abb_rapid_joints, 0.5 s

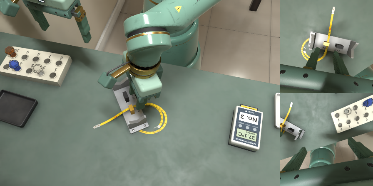R joints 71 30 -109 96 -133 76 -128, 388 -139 170, 0 0 -100, 0 -100 0, 110. L joints 25 0 -35 61 41 -85 9, 447 66 65, 12 -12 -99, -71 -70 -1, 36. Torso joints 538. Camera 688 206 586, -43 -23 -87, -38 92 -6
T_ROB_R: MoveAbsJ [71.2,30.4,-108.9,96.0,-133.4,75.8,-127.6], vmax, fine, tool0;
T_ROB_R: g_MoveTo 110.0;
T_ROB_L: MoveAbsJ [25.1,0.2,-35.2,60.8,40.6,-84.7,8.9], vmax, fine, tool0;
T_ROB_L: g_MoveTo 36.0;
Set_torso [537.5];

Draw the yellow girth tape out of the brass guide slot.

T_ROB_R: MoveAbsJ [71.3,30.5,-108.9,96.1,-133.4,75.8,-127.6], vmax, fine, tool0;
T_ROB_L: MoveAbsJ [25.0,0.0,-35.7,57.5,39.2,-79.8,7.7], vmax, fine, tool0;
T_ROB_L: g_MoveTo 24.3;
